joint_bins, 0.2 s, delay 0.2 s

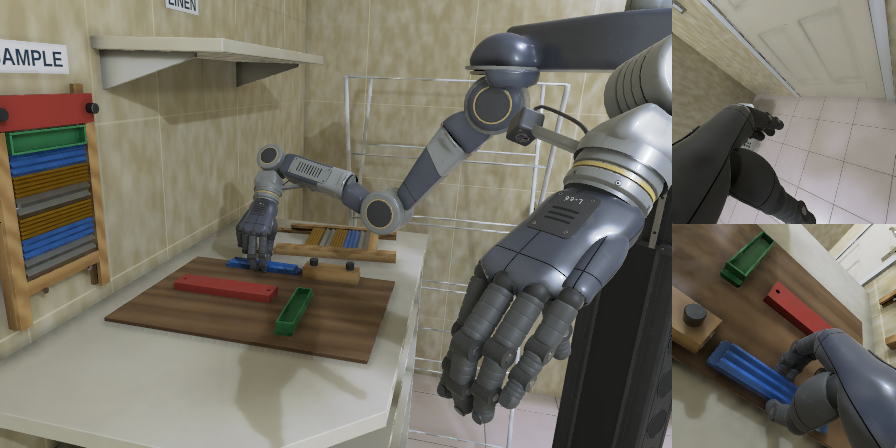R joints 58 45 4 55 35 -107 -98, 398 -541 23, 0 0 -100, 70 71 0, 27, tips 15 25 124, 23 68 125, 6 67 125, -10 41 64, -21 39 58. L joints 46 63 -57 106 43 -97 34, 522 217 221, 0 0 -100, -100 0 0, 96, tips 15 12 123, 21 -106 124, 4 -106 125, -13 -107 122, -28 -104 102. Torso joints 630. Base. Camera 817 430 426, -51 -81 -28, -85 52 4

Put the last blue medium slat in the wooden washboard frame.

128 129 128 130 128 125 130 33 128 128 128 128 128 128 128 128 128 128 128 127 128 128 127 128 128 128 128 128 128 128 255 128 128 128 128 128 128 128 128 128 128 128 128 128 128 128 128 128 128 128
